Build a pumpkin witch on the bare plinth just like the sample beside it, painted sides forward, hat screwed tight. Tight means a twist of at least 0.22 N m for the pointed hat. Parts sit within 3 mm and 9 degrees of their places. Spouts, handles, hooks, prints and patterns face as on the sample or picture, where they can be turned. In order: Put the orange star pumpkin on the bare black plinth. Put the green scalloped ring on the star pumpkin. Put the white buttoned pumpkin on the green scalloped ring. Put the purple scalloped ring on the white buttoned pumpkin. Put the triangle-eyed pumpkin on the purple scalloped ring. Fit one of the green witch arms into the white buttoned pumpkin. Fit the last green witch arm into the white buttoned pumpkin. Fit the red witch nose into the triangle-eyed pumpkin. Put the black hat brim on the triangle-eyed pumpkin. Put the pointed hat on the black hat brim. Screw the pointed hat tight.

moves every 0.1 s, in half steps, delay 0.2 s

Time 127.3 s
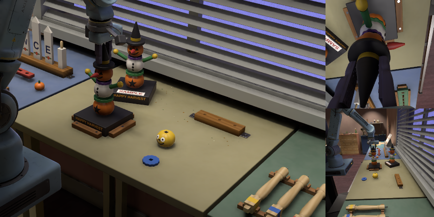C528 R462656610500600500436500423030e432555553

R496500516500604500500
R498500516500604500500
R503500515500606500500
R505500515500608500500
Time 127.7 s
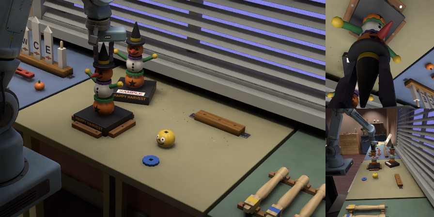C528 R460656613500600499400500490030e429555556

R507500514500608500500
R509500512500608500500
R512502509500612500500
R513502507500612500500
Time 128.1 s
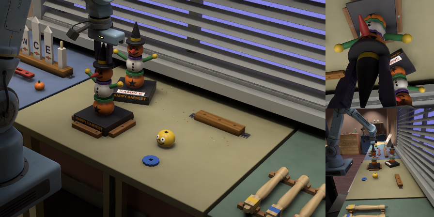C528 R461656616500600499424501565030e427556560

R514500503500614500500
R514500501500616500500
R515500497500616500500
R513502495500616500500
